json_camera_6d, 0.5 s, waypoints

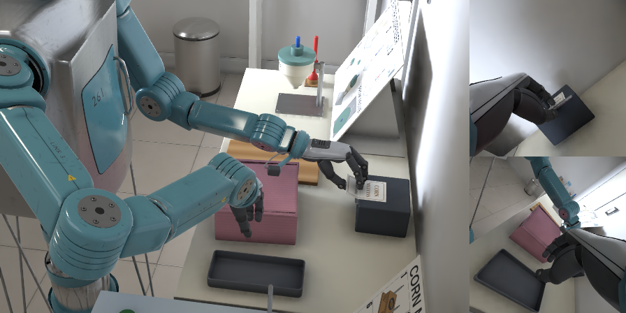R 30 128 1247, 15 80 58, 24 -60 76, 28, tips 15 25 125, 21 69 125, 4 68 125. L 264 62 1419, 57 76 32, -78 39 48, 10, tips 15 -33 124, 21 -57 126, 4 -59 126. Base. Camera 1785, 0 -81 -58
{"right": {"position": [0.030, 0.128, 1.247], "rotation": [-0.959, -0.029, 0.282, 0.242, -0.601, 0.762], "gripper": 0.028, "thumb": [0.015, 0.025, 0.125], "index": [0.021, 0.069, 0.125], "middle": [0.004, 0.068, 0.125]}, "left": {"position": [0.264, 0.062, 1.419], "rotation": [-0.242, 0.525, -0.816, -0.782, 0.393, 0.484], "gripper": 0.010, "thumb": [0.015, -0.033, 0.124], "index": [0.021, -0.057, 0.126], "middle": [0.004, -0.059, 0.126]}, "base": [0.000, 0.000, 0.000]}

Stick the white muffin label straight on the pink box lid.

{"right": {"position": [0.030, 0.128, 1.247], "rotation": [-0.959, -0.029, 0.282, 0.242, -0.601, 0.762], "gripper": 0.028, "thumb": [0.015, 0.025, 0.125], "index": [0.021, 0.068, 0.125], "middle": [0.004, 0.068, 0.125]}, "left": {"position": [0.262, 0.058, 1.416], "rotation": [-0.242, 0.525, -0.816, -0.782, 0.392, 0.484], "gripper": 0.000, "thumb": [0.015, -0.042, 0.125], "index": [0.021, -0.051, 0.126], "middle": [0.004, -0.051, 0.126]}, "base": [0.000, 0.000, 0.000]}
